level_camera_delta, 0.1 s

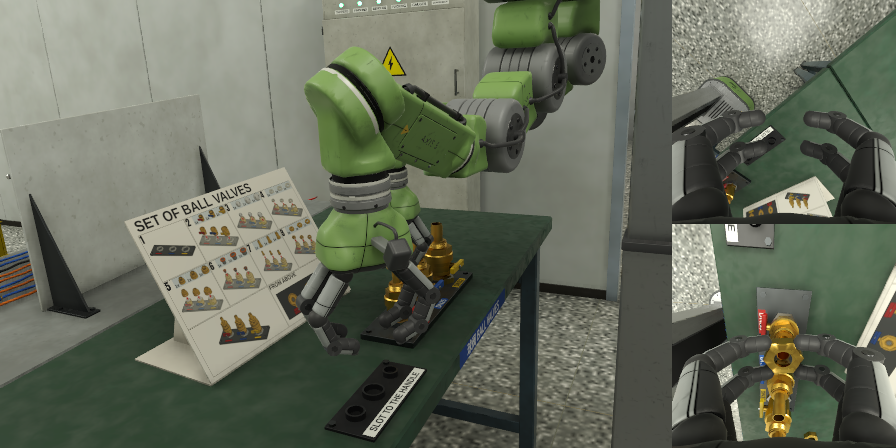R 77 408 1058, 1 100 0, -92 1 40, 21, tips 19 -19 130, 18 18 130, -18 18 130, -18 -19 131. L 13 311 593, 0 100 0, -94 0 -33, 37, tips 19 27 130, 18 -26 131, -18 -26 130, -18 26 131. Base. Camera 532, -2 29 96, 100 8 0

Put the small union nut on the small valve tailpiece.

R500506500500500500485t500505497i500490495m500491495r500511494 L500500500t500499500i500500500m500500500r500500500 B500500500
